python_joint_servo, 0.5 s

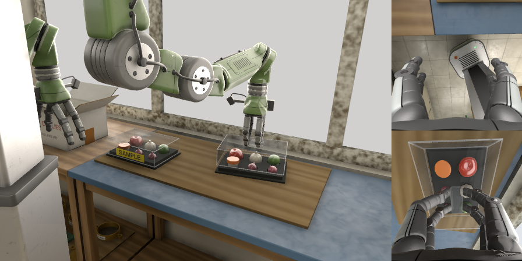R joints 40 2 58 40 44 -124 19, 450 -502 103, 0 0 -100, 96 -27 0, 18, tips 18 -17 146, 18 17 146, -18 17 146, -18 -17 146. L joints -31 -57 85 83 128 140 -143, 314 47 159, 1 -5 -100, -50 -86 3, 126, tips 18 74 147, 18 -74 147, -18 -74 147, -18 74 147. Torso joints 711. Base. Camera -479 -357 455, 94 4 -33, 4 -100 2
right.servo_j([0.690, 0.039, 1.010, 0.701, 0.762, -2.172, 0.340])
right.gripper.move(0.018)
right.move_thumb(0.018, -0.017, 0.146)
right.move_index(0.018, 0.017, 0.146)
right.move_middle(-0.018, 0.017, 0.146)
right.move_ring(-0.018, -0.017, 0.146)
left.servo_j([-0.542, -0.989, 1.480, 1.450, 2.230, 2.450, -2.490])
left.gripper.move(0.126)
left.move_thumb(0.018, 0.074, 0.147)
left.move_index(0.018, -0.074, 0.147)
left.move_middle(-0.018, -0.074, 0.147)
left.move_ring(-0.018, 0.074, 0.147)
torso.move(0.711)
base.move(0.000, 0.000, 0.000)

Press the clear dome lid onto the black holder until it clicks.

right.servo_j([0.691, 0.048, 0.961, 0.704, 0.726, -2.111, 0.302])
right.gripper.move(0.003)
right.move_thumb(0.018, 0.003, 0.136)
right.move_index(0.018, -0.012, 0.131)
right.move_middle(-0.018, -0.012, 0.131)
right.move_ring(-0.018, 0.014, 0.130)
